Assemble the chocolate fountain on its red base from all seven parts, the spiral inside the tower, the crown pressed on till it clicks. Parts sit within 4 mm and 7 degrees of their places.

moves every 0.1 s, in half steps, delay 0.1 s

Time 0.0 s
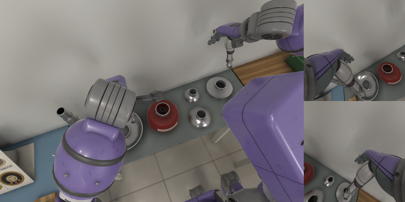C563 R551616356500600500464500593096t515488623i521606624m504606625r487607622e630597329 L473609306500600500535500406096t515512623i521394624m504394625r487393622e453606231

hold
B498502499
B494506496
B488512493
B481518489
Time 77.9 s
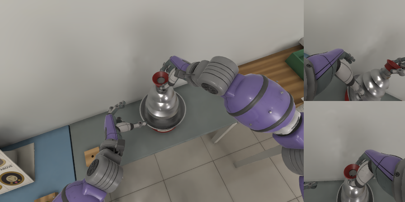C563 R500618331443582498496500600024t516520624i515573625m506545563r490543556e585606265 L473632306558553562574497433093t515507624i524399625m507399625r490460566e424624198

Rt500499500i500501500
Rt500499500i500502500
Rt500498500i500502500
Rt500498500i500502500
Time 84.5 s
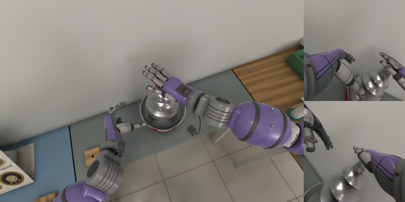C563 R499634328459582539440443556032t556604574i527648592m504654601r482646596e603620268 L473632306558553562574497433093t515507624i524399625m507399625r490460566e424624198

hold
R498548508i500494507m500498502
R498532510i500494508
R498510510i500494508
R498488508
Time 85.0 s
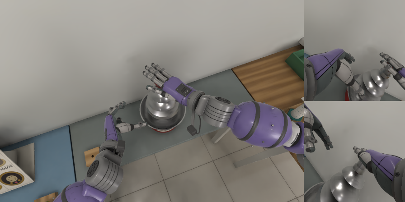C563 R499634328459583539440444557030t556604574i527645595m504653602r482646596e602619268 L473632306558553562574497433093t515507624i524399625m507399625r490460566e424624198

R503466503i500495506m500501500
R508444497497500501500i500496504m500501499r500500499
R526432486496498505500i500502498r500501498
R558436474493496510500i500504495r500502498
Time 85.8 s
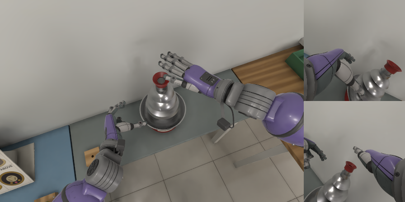C563 R515615321451582531443444559028t556604574i527641600m504653602r482645598e618612263 L473632306558553562574497433093t515507624i524399625m507399625r490460566e424624198

R550478477493496506500e548496478
R536486484
R519492491497498501500
R508498497
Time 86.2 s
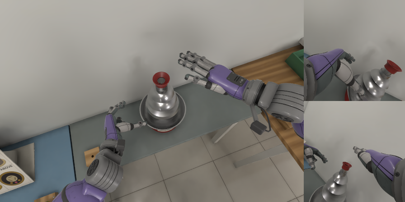C563 R526610316447580526444443560029t556604574i527644597m504653602r482645598e629611259 L473632306558553562574497433093t515507624i524399625m507399625r490460566e424624198

hold
hold
hold
hold
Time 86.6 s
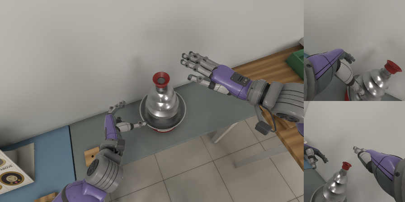C563 R527609315446581525444444560029t556604574i527644597m504653602r482645598e629612258 L473632306558553562574497433093t515507624i524399625m507399625r490460566e424624198

hold
hold
hold
hold
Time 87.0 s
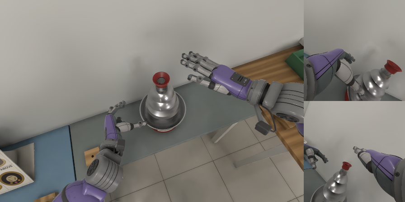C563 R527609315446581525444444560029t556604574i527644597m504653602r482645598e629612258 L473632306558553562574497433093t515507624i524399625m507399625r490460566e424624198

hold
hold
hold
hold
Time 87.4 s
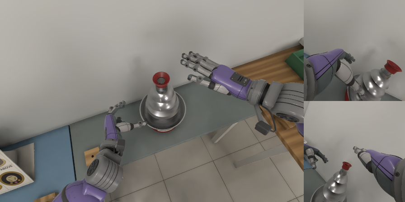C563 R527609315446581525444444560029t556604574i527644597m504653602r482645598e629612258 L473632306558553562574497433093t515507624i524399625m507399625r490460566e424624198

done
